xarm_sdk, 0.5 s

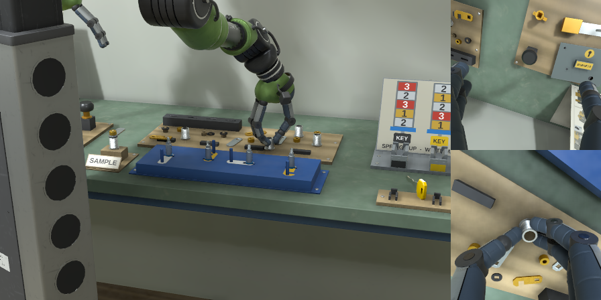R 429 -157 28, -6 3 -100, -86 51 6, 9, tips 0 -12 145, 12 13 146, -12 15 147. L 244 297 215, 8 -12 -99, -57 81 -15, 126, tips 0 75 145, 12 -74 147, -12 -74 147. Base. Camera -737 -1037 552, 70 62 -35, 65 -76 -1
right.set_servo_cartesian([429.4, -157.3, 28.4, 176.3, 0.0, -120.6])
right.set_gripper_position(60)
right.move_thumb(0.0, -12.0, 145.4)
right.move_index(11.5, 13.3, 146.4)
right.move_middle(-11.5, 14.7, 146.8)
left.set_servo_cartesian([243.6, 296.7, 215.4, -171.6, -0.1, -145.1])
left.set_gripper_position(850)
left.move_thumb(0.0, 75.2, 145.4)
left.move_index(11.5, -74.1, 146.5)
left.move_middle(-11.5, -74.1, 146.5)
base.move(0.0, 0.0, 0.0)

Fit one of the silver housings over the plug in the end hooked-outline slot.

right.set_servo_cartesian([423.1, -167.2, 53.5, 176.3, 0.0, -120.6])
right.set_gripper_position(0)
right.move_thumb(0.0, -3.3, 142.0)
right.move_index(11.5, 6.8, 144.4)
right.move_middle(-11.5, 7.2, 144.7)
left.set_servo_cartesian([243.8, 296.8, 215.4, -171.6, -0.1, -145.1])
base.move(0.2, 0.0, 0.0)
